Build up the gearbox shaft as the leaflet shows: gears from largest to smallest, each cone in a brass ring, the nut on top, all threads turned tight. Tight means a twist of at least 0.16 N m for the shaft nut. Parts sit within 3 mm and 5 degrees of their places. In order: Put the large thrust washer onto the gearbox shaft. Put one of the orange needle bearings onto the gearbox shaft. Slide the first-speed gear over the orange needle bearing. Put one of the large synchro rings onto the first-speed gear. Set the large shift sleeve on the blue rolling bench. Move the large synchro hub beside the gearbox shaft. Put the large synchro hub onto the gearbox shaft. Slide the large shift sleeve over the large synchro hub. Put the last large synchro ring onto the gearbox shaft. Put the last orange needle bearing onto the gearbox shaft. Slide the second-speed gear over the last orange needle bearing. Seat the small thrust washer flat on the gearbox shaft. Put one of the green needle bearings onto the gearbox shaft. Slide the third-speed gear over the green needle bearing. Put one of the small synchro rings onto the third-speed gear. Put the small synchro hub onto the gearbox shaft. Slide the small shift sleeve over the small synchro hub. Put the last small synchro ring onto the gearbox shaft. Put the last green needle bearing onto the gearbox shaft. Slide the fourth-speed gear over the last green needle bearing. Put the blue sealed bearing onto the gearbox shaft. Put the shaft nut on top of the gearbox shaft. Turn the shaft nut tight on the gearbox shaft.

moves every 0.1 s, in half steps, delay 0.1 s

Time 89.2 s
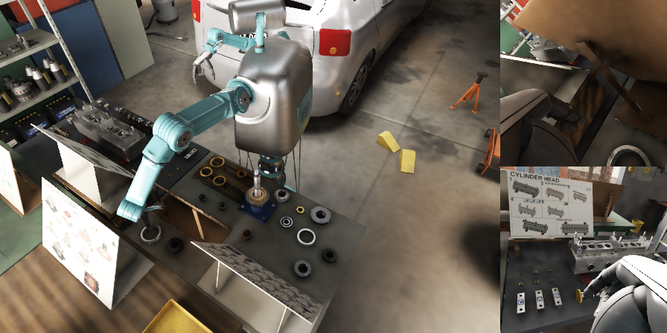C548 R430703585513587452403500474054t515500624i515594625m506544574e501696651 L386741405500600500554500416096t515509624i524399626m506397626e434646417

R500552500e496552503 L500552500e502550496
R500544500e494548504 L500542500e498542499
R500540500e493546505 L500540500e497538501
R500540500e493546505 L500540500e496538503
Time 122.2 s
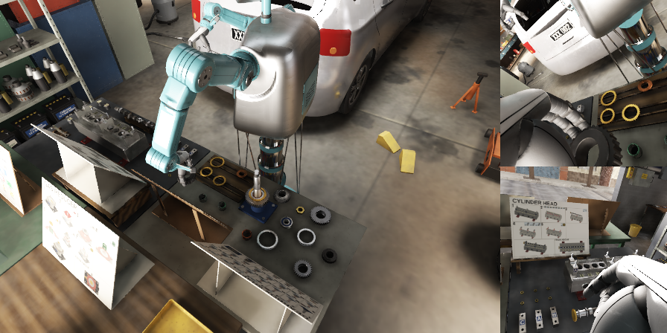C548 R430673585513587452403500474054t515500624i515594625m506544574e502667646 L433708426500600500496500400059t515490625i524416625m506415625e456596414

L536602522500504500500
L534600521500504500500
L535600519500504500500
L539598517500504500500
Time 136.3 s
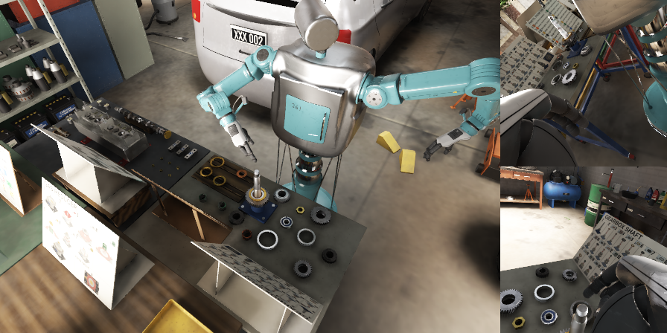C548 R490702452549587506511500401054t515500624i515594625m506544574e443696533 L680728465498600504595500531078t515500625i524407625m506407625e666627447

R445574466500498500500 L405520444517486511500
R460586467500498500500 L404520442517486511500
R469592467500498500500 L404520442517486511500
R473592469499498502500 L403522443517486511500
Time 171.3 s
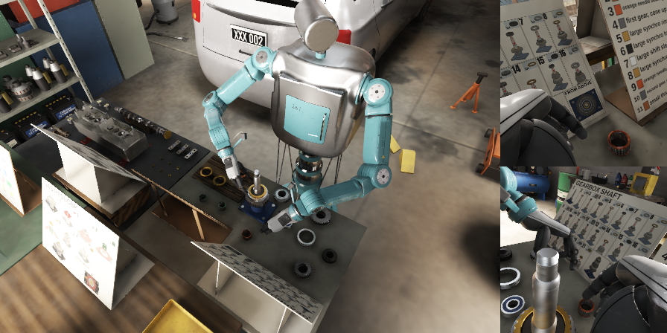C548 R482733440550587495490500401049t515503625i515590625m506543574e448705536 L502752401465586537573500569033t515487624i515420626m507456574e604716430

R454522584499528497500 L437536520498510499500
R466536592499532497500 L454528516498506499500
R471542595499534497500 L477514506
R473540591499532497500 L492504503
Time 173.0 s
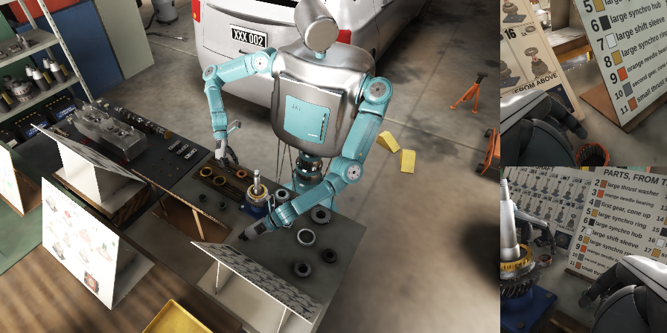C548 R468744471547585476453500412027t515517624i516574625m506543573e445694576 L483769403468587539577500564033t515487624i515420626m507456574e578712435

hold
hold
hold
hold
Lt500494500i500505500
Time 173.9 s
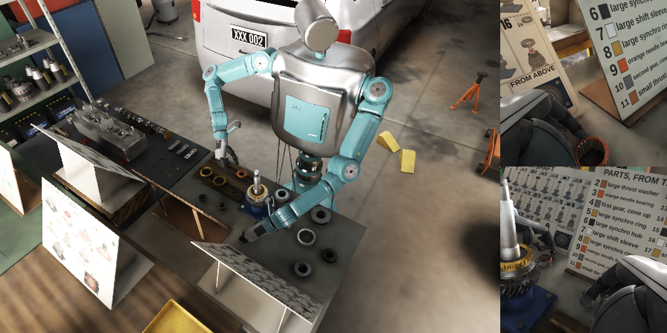C548 R468744471547585476453500412032t515514624i515579625m506543574e445694576 L483772403468587538577500564025t515481624i515426626m507456574e576712436

Lt500496500i500505500
Li500505499
Lt501486497i501514496m500500497
Lt502477494i503523493
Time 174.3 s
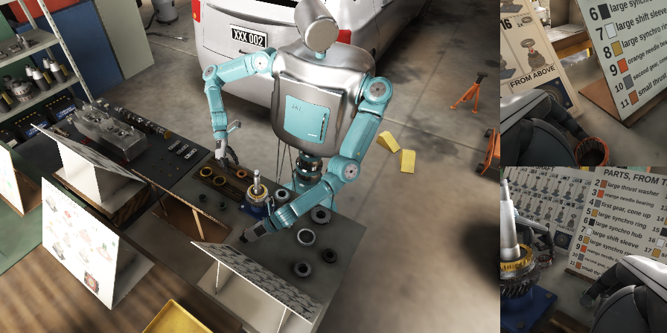C548 R468744471547585476453500412032t515514624i515579625m506543574e445694576 L483772403468587538577500564022t515480625i515429625m507456573e576712436

Lt502474492i503524492m500500497
Lt502473492i504525492m500500497
Lm500500497
Lm500500497
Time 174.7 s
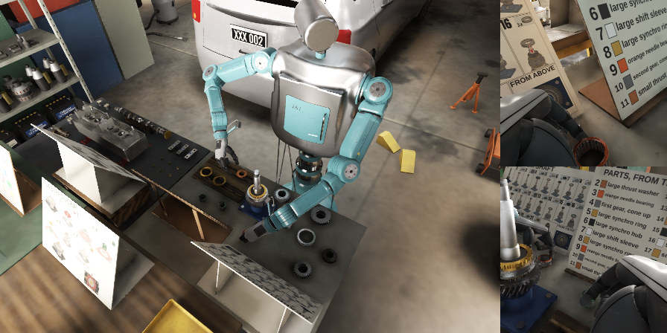C548 R468744471547585476453500412032t515514624i515579625m506544574e445694576 L483772403468587538577500564020t515478624i516430625m507456569e576712436

Li503526492m500500497
hold
L500496500m500500497
L500478500
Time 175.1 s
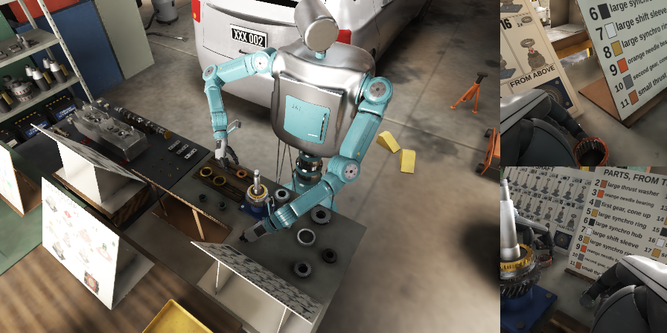C548 R468744471547585476453500412032t515514624i515579625m506543574e445694576 L483772403468587538577500564020t515478624i515430625m507456566e576712436

L502458501
L504442506m500499498
L506432514502502501500e534500481
L507416526502504501500e539498479
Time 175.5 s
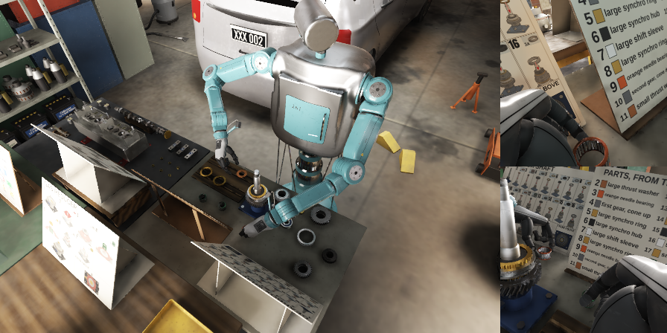C548 R468744471547585476453500412032t515514624i515579625m506544574e445694576 L483763404468587538577500564020t515478624i515430625m507456564e580712434

L512404535500504500500
L514400540500504500500
L515398543500504500500
L513398542502506501500
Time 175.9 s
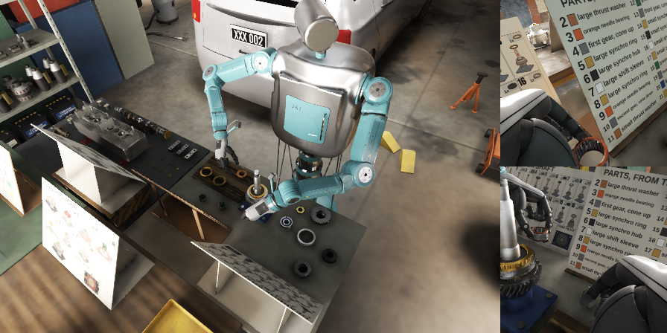C548 R468744471547585476453500411032t515514624i515579625m506543574e445694576 L486743411469587539578500562020t515478624i515430625m507455563e588712430

L514396540
L514396540503506499500
L515398543501506498500
L515398543
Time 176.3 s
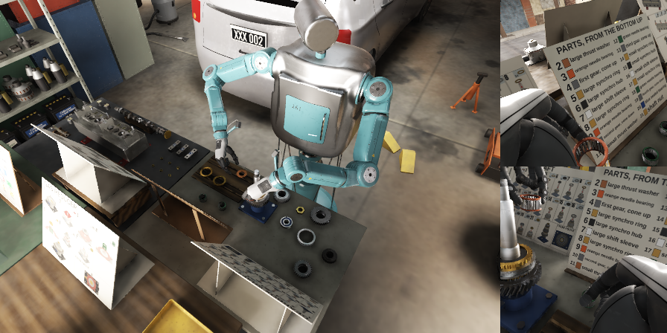C548 R468744471547585476453500412032t515514624i515579625m506543574e445694576 L489722419470587540580500560020t515478624i515430625m507455563e590709427

L516404546500504500500
L518430554
L520462559500504500500
L518494554
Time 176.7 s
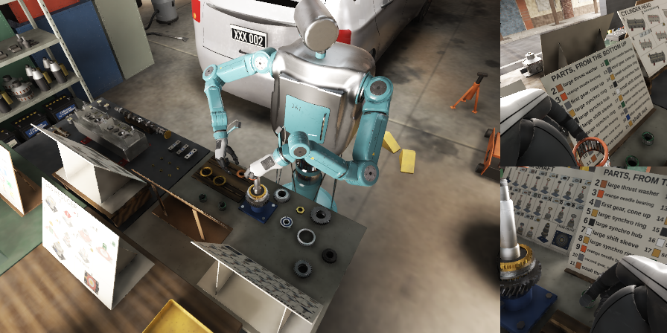C548 R468744471547585476453500412032t515514624i515579625m506543574e445694576 L492705430471587540581501558020t515478624i515430625m507455563e587704424

L513514542503502499500
L506516523
Lt501474493
hold
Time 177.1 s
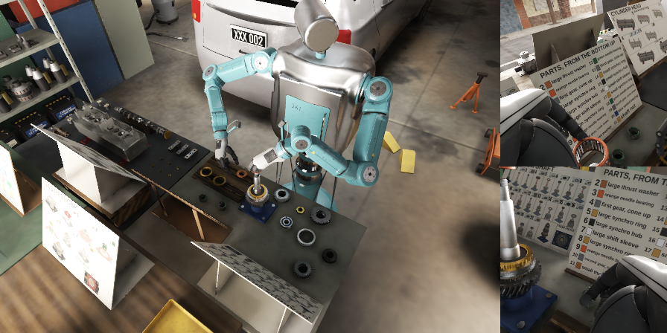C548 R468744471547585476453500412032t515514624i515579625m506543574e445694576 L495707437471586541582500557020t515478624i515430625m507455563e588707425

hold
hold
L502514501
L503532504
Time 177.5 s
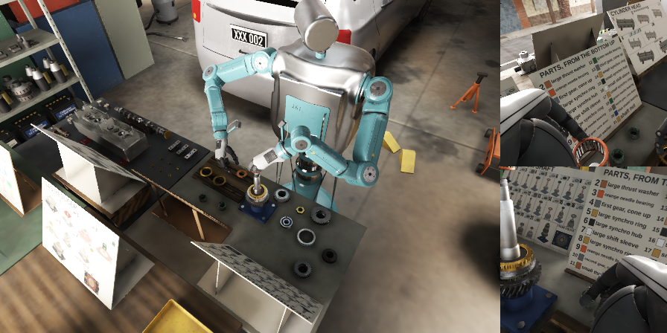C548 R468744471547585476453500412032t515514624i515579625m506543574e445694576 L494707437471586541582500557020t514478624i515430625m507455563e588707425

L501554503
L500568500e529524514
L500578500
L500578500
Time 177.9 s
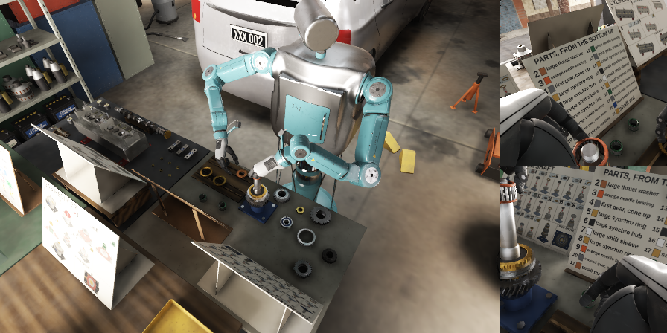C548 R468744471547585476453500412032t515514624i515579625m506543574e445694576 L495719437471586541582500557020t514478624i515430625m507455563e592711428

L500570500
L500558500
L502542501
L500528500
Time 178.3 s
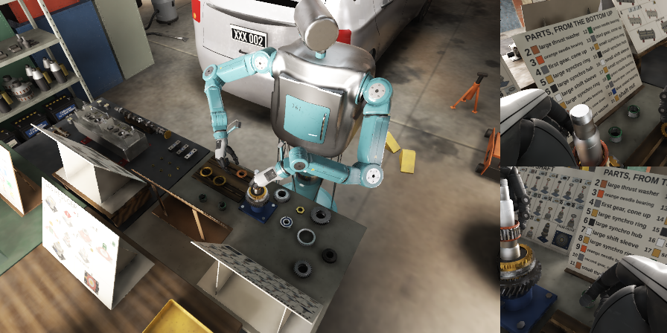C548 R468744471547585476453500412032t515514624i515579625m506543574e445694576 L495732438471586542582500557020t514478624i515430625m507455563e597716432

L500526500
L500530500
L500528500
L501522498
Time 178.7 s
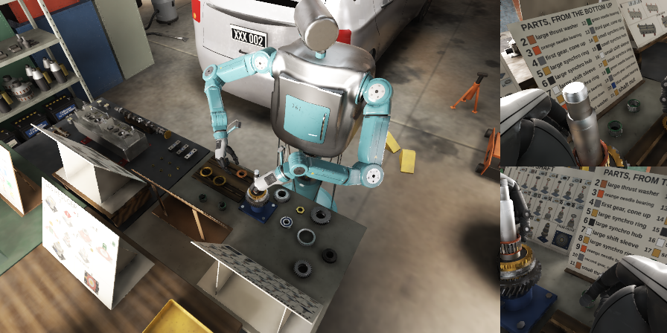C548 R468744471547585476453500412032t515514624i515579625m506543574e445694576 L495738438471586542582500557020t514478624i515430625m507455563e598718434

L500512500
hold
hold
hold
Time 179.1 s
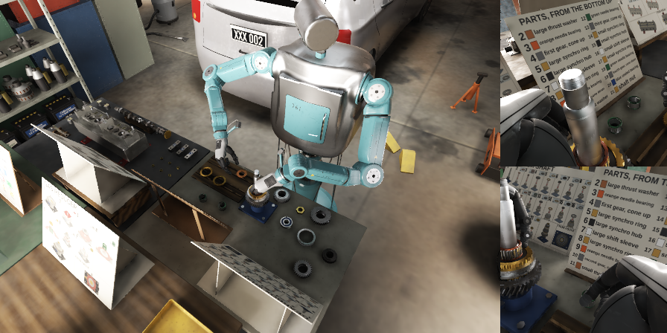C548 R468744471547585476453500412032t515514624i515579625m506543574e445694576 L495740438471586541582500557021t514479624i515429625m507455563e599719435

Lt501486497i502513497
Lt500501500i500501500
Li500499500
Lt500501500i500499500
Lt500501500i500499500
Lt500502500i500498500
Lt500507500i500493500m500501504
Lt501505500m500502507
Lt501503500i501497500m500502507
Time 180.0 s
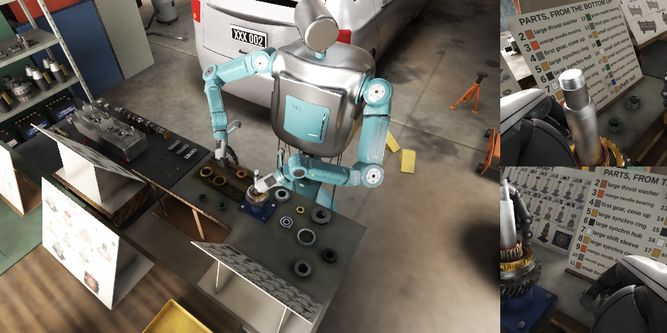C548 R468744471547585476453500412032t515514624i515579625m506543574e445694576 L495740438471586541582500557030t514485625i514423626m507456565e599719435

Lt501500500m499500506
Lm499499504
Lm500499503
hold
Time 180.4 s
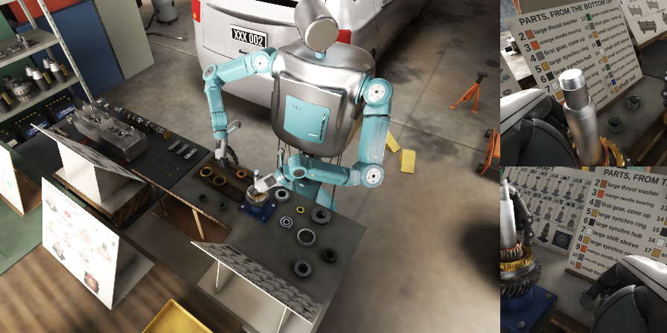C548 R468744471547585476453500412032t515514624i515579625m506543574e445694576 L495740438471586541582500557031t515486625i515421626m506457573e599719435

hold
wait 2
L508482488
L519464476
L533454456
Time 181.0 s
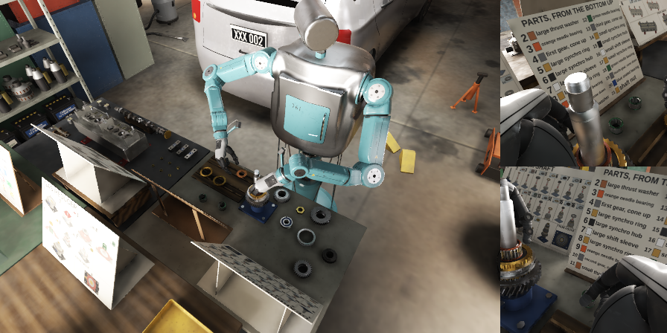C548 R468744471547585476453500412032t515514624i515579625m506543574e445694576 L496738436471586541582500557031t515486625i515421626m506456574e599719434

L546458442500502500500
L565478445498510499500
L583502458498520499500
L592526476498528499500
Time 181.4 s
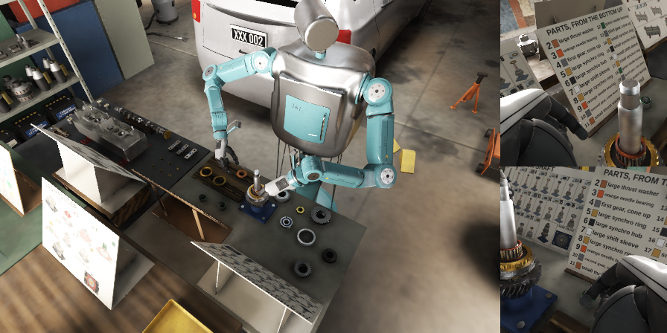C548 R468744471547585476453500412032t515514624i515579625m506543574e445694576 L507732426473587542584500554031t515486625i515421626m506456574e607714428

L594542486498530499500
L594548490498530499500
L594548490498530499500
L596548491498530499500
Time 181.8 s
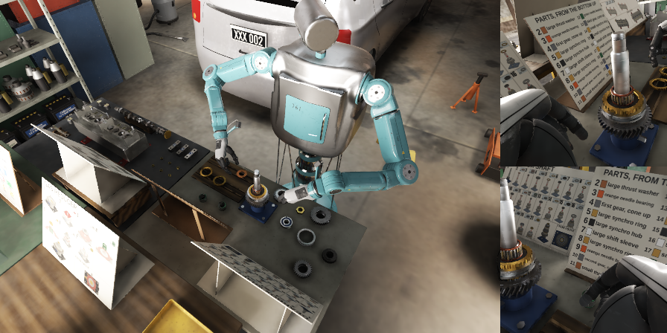C548 R468744471547585476453500412032t515514624i515579625m506543574e445694576 L527740423483588545594501535031t515486625i515421626m506456574e625710428

L595548493498532499500
L593548492498532499500
L593548492498532499500
L595550493498530499500
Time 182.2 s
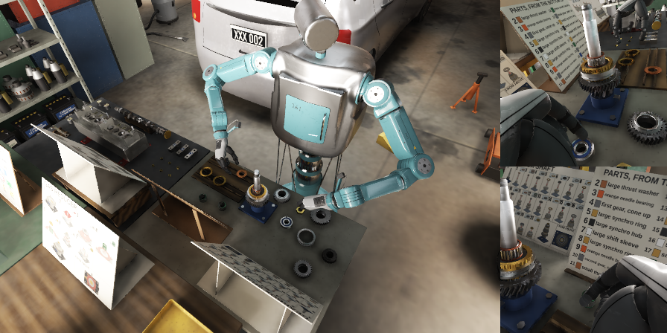C548 R468744471547585476453500412032t515514624i515579625m506543574e445694576 L550751422494588546599501510031t515486625i515421626m506456574e640706431

L590546493498530499500
L576538495499526497500
L555528496499520497500
L530516497
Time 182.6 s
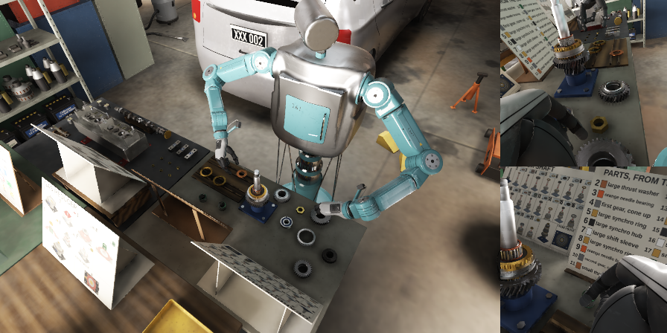C548 R468744471547585476453500412032t515514624i515579625m506543574e445694576 L565759421502589546600500494031t515486625i515421626m506456574e645704433

hold
hold
hold
Li500498500m500500501
Lt500506501i501492501m499499512
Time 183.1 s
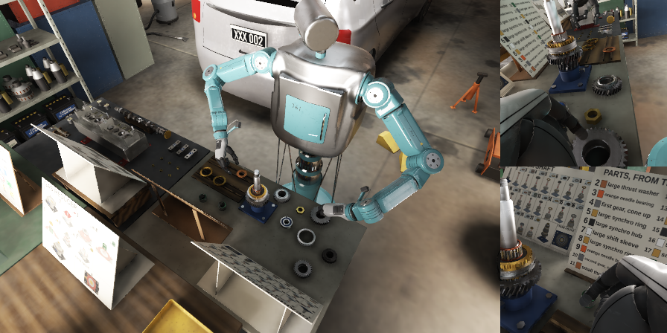C548 R468744471547585476453500412032t515514624i515579625m506543574e445694576 L567760420504589546600500491031t515486625i515421626m506456574e646703433

Lt500516501i504482501m498486535
Lt500522499i506481500m499463546
Lt500519497i506483497m501443535
Li505491497m502454515
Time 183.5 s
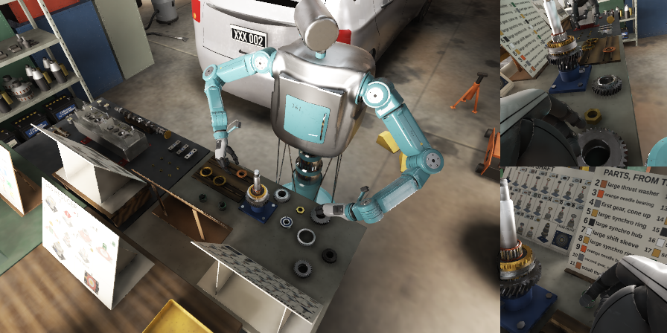C548 R468744471547585476453500412032t515514624i515579625m506543574e445694576 L567760420504589546600500491072t515504625i520401626m505432619e646703433

Lm501473502
hold
Lt500501500m500496499
hold
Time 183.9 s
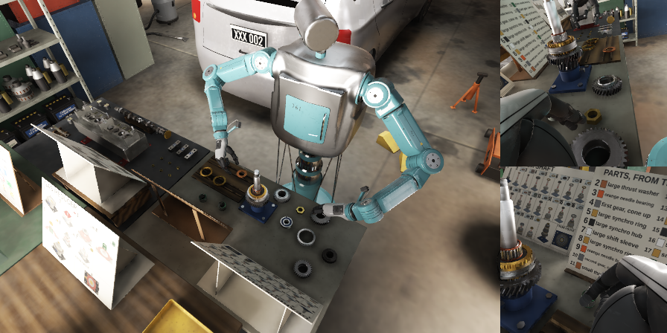C548 R468744471547585476453500412032t515514624i515579625m506543574e445694576 L567760420504589546600500491096t515512623i524399626m506394625e646703433

hold
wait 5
L486514506t500498501i500497499m500502500
L473528514
L468540515
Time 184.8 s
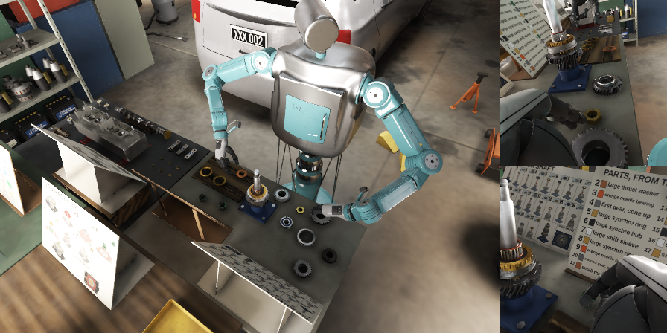C548 R468744471547585476453500412032t515514624i515579625m506543574e445694576 L564763422504589546600500491096t515511623i524398626m506395625e644706433

L474542512
L483542507
L494538504
L499524502
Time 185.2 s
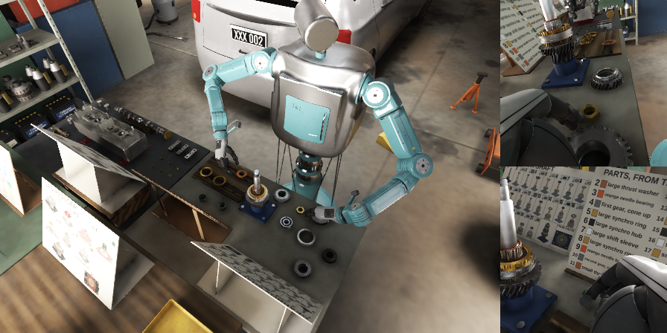C548 R468744471547585476453500412032t515514624i515579625m506543574e445694576 L561770423504589546600500491096t515510624i524398626m506395625e640709434

hold
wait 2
Lt500495501i500503500m500506500
L501498498i500503500
Lt500495500i500501499m500506500
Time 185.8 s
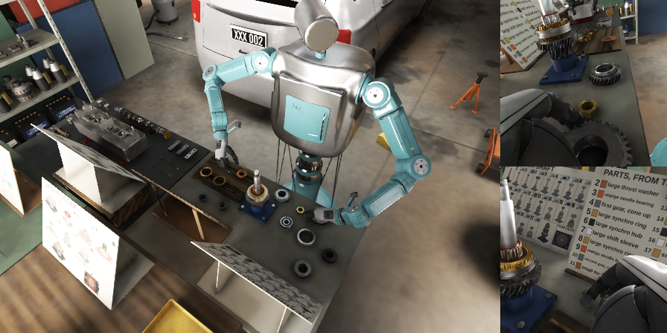C548 R468744471547585476453500412032t515514624i515579625m506543574e445694576 L561772424504589546600500491095t515509624i523400626m506397625e639711435

Lt500499500i500495498m500506500
Lt500501500m500506500
Lm500505500
Lt500491501i500499500
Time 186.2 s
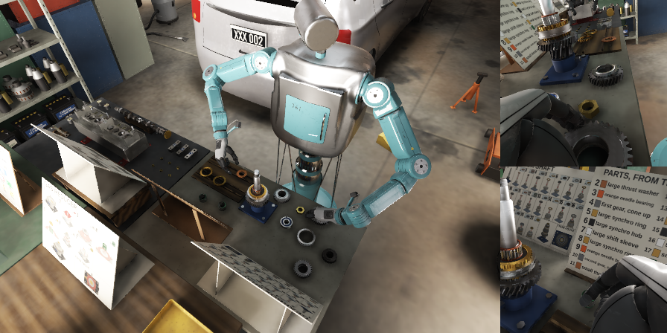C548 R468744471547585476453500412032t515514624i515579625m506543574e445694576 L561772423504589546600500491088t515506624i523401626m506405625e639711435

Lt501473502i500508502m500512500
Lt502459498i499516502m500520498
Lt502457496i499519502m500523497
Lt502458496i499518502m500524497
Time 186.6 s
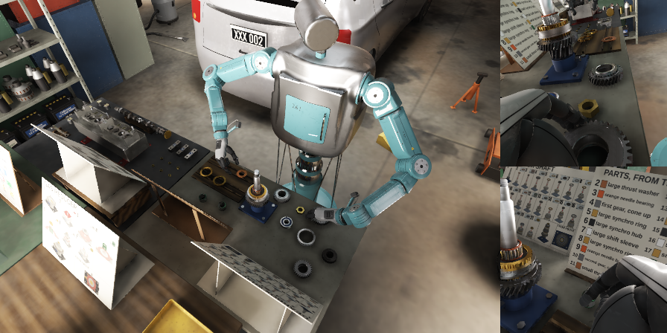C548 R468744471547585476453500412032t515514624i515579625m506543574e445694576 L561772423504589546600500491081t515500625i524403627m506405625e639710435

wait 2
L498490499
L498478499
L498462499
L496448500
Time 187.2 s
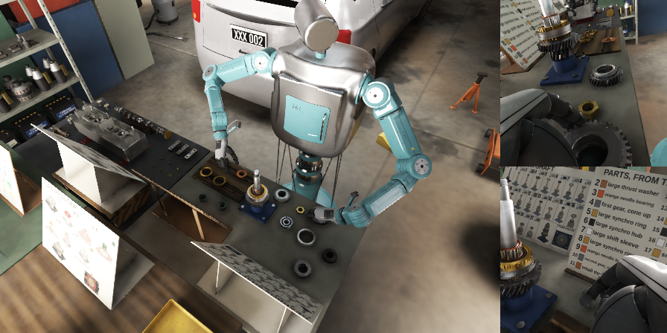C548 R468744471547585476453500412032t515514624i515579625m506543574e445694576 L561771423504589545600500491081t515500625i524403627m506405625e640710435

L481432497500496500500
L467422495500490500500
L455414496500486500500
L448408497500484500500
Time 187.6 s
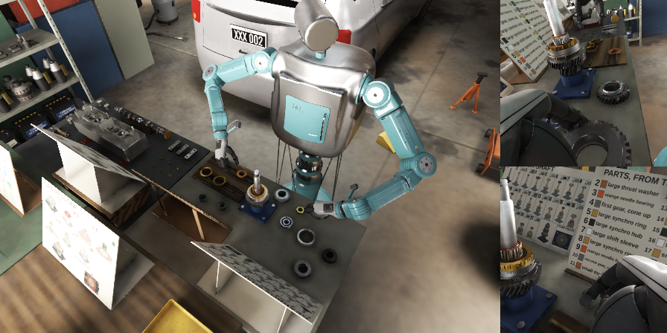C548 R468744471547585476453500412032t515514624i515579625m506543574e445694576 L556756423502589545600499496081t515500625i524403627m506405625e641706431

L446406496499482502500
L444406497501482503500
L445408498502484501500
L444408497502484501500
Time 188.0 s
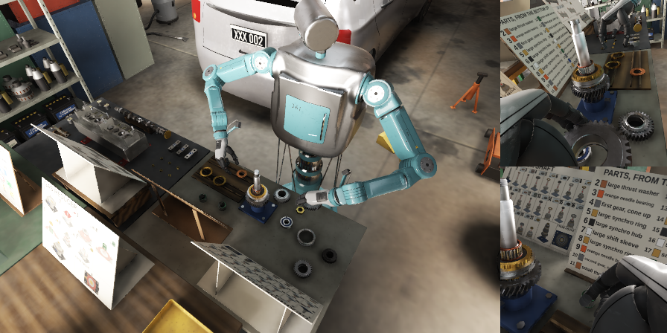C548 R468744471547585476453500412032t515514624i515579625m506543574e445694576 L545737422496589545600500508081t515500625i524403627m506405625e636703426

L439410501500482500500
L436414509500482500500
L429422517500482500500
L424430523499482502500
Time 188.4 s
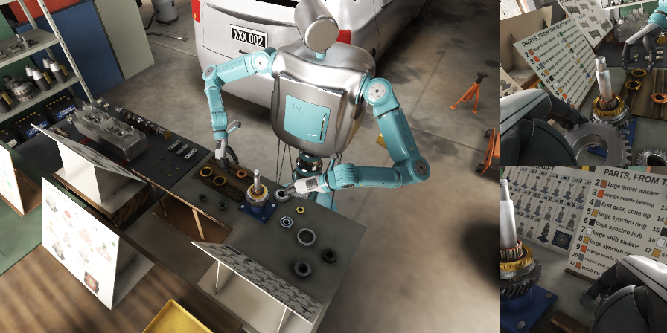C548 R468744471547585476453500412032t515514624i515579625m506543574e445694576 L532720423491589544598499520081t515500625i524403627m506405625e624701420

L418440531501482503500
L415448536502482501500
L413456542500482500500
L414462543499482502500
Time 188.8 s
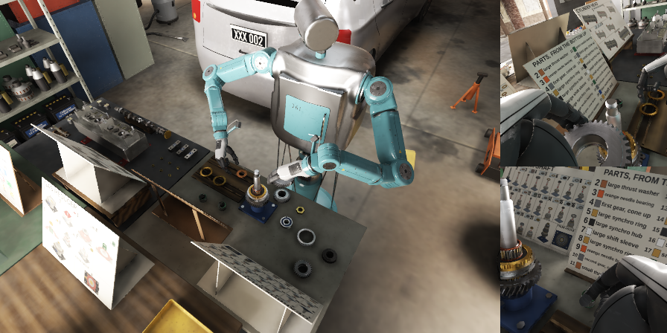C548 R468744471547585476453500412032t515514624i515579625m506543574e445694576 L517710428486589544595499531081t515500625i524403627m506405625e611700417

L423474538499484502500
L434486530500488500500
L448502519
L461512512
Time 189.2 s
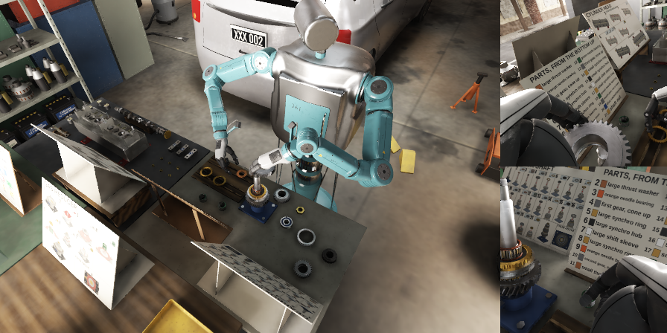C548 R468744471547585476453500412032t515514624i515579625m506543574e445694576 L500705436482589541591499541080t515500625i524403627m506405625e594698418

L479510506
hold
hold
hold
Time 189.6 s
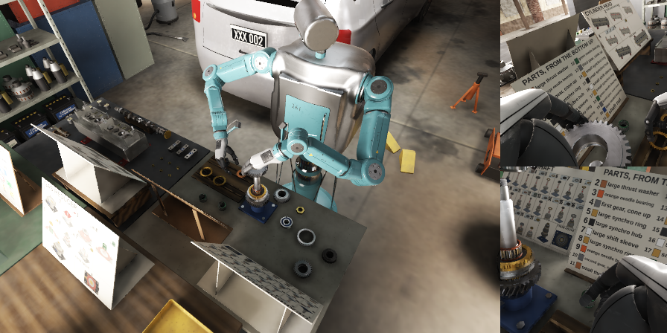C548 R468744471547585476453500412032t515514624i515579625m506543574e445694576 L495707437482589541591499542080t515500625i524403627m506405625e590699419

L501512503
L503530504
L503552504
L502568501i497517502m501525497
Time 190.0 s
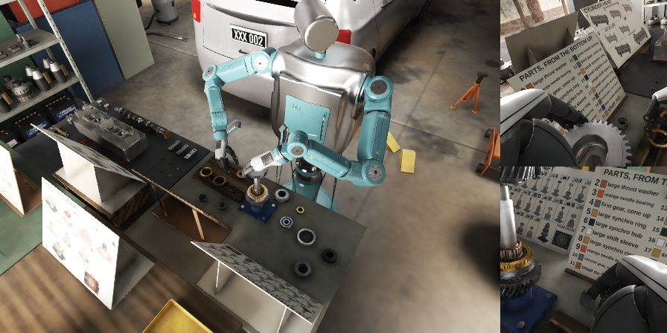C548 R468744471547585476453500412032t515514624i515579625m506543574e445694576 L495712438481589541591500542080t515500625i524403627m506405625e591701420

L502578501
L503576499
L503564499e518522513
L501550498e513516509
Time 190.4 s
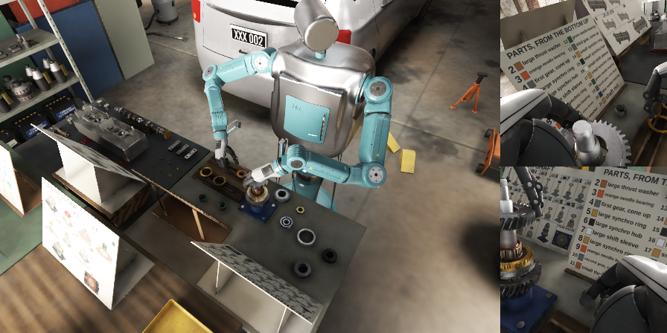C548 R468744471547585476453500412032t515514624i515579625m506543574e445694576 L495728438482589541591499542081t515500625i523403627m506405625e595708424

L500532500e508510506
L500524500e505508507
L500524500e505508507
L502530501e507510508
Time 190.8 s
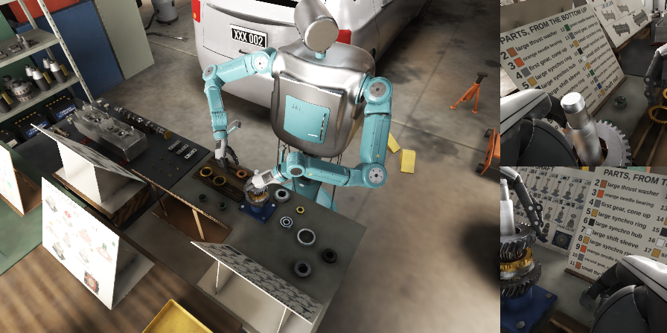C548 R468744471547585476453500412032t515514624i515579625m506543574e445694576 L495735438481589541591500542081t515500625i523403627m506405625e597710426

L500526500e505510507
L500520500e504506506
L500508500e503504504
L502504501e502500501
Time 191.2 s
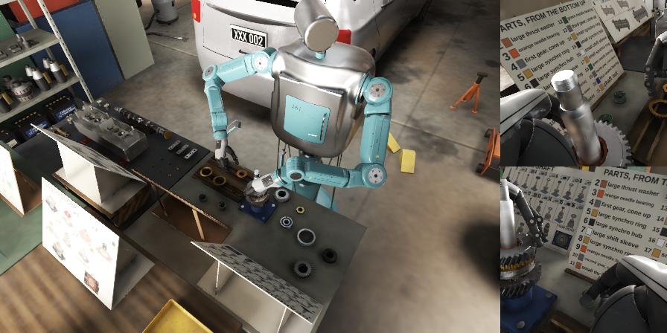C548 R468744471547585476453500412032t515514624i515579625m506543574e445694576 L495740438481589541591500542081t515500625i523403627m506405625e598712427

Le501500498
hold
hold
Lt501479501i499509502m500513500
L500502500t499500500i500501500m500501500
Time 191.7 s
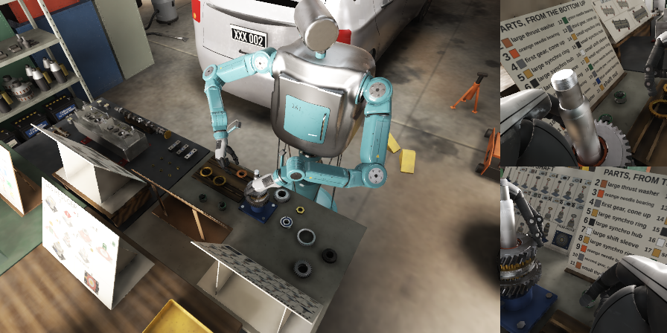C548 R468744471547585476453500412032t515514624i515579625m506543574e445694576 L495741438481589541591500542081t515500625i523403627m506404625e598712427

L500500500t500501500i499500500m500499500
Lt500501500i499499500m500499500
Lt500500501i499498500m500498500
Lt500501500m500497500
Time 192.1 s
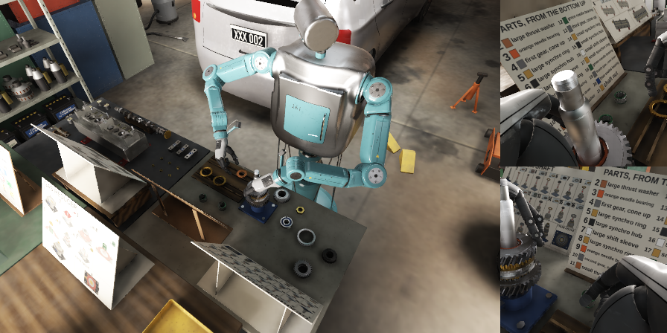C548 R468744471547585476453500412032t515514624i515579625m506543574e445694576 L495740438481589541591500542086t515503625i523400626m506402625e598712427

Lt501501500i500499500m500497500
Lt501501500
hold
Lm500501500
L500500500
R501502503500494500500 L503490495
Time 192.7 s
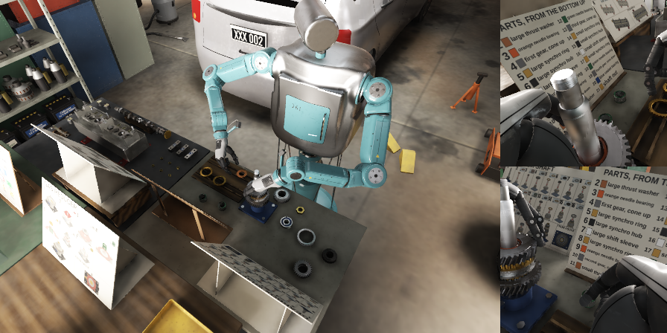C548 R468744471547585476453500412032t515514624i515579625m506543574e445694576 L495741438481589541591500542091t516505625i523399626m506399625e598712427

R499506506500486500500 L508474484
R499510511500476500500 L518460464
R499512515500466500500 L527454444t500502500i500499500m500497500
R498514517500462500500 L547462445500504500500t500503499
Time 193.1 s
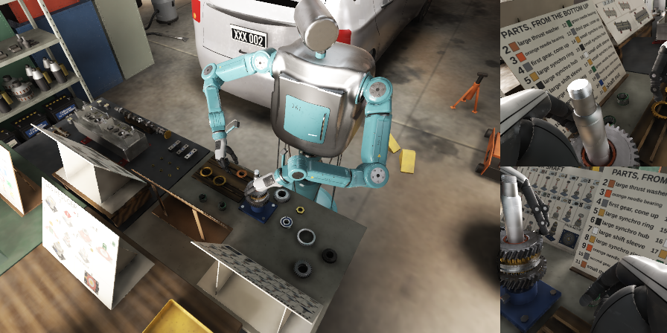C548 R468746473549585480462500408032t515514624i515579625m506543574e444692576 L497736434481589541591500542090t516505625i523399626m506400625e599710425

R498514517500462500500 L571484468500512500500t500503499
R501514516500460500500 L588508498500518500500
R503512517500460500500 L592524521500520500500
R500512518498460499500 L593532532502520501500t500501500
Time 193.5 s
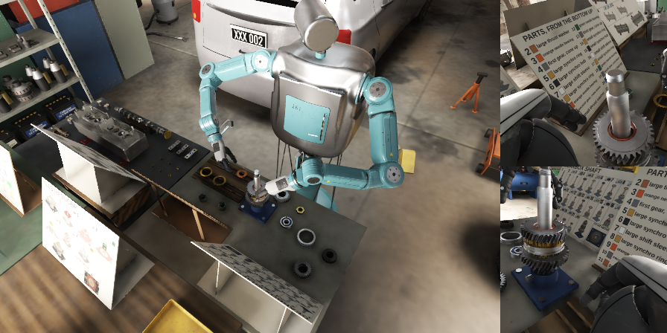C548 R468749477552585494488501401032t515514624i515579625m506543574e442690573 L510732428484589542593500536094t516508624i523399626m506397625e611706422

R500514518500460500500 L591534536503520499500
R501516516500460500500 L591536536501520498500i500498499
R503516517500460500500 L590536535500522500500
R500514518500460500500 L581530531500520500500
